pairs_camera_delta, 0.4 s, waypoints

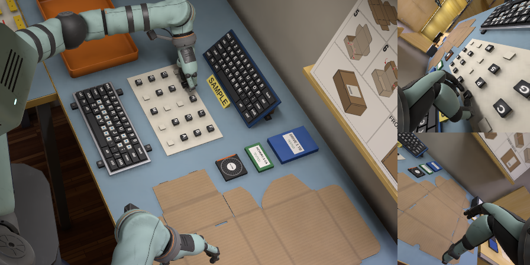R -23 251 1297, -7 59 80, 96 -17 21, 81, tips 13 -10 103, 18 89 104, 3 90 105. L -35 -132 1818, -7 60 80, -43 -74 52, 11, tips 14 -23 91, 14 -57 92, 6 -37 62. Base. Camera 1393, 7 -59 -80

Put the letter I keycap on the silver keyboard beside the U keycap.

R: position x=+0 y=+0 z=+0 rotation rx=+0.0 ry=-0.1 rz=+0.0 | L: position x=+0 y=+1 z=+1 rotation rx=+0.2 ry=+0.0 rz=-0.1 grip=-6 thumb thumb_x=+1 thumb_y=-4 thumb_z=+0 index index_x=+1 index_y=+5 index_z=+0 middle middle_x=+0 middle_y=+0 middle_z=-1 | base forward=+0 left=+0 turn_left=+0.0
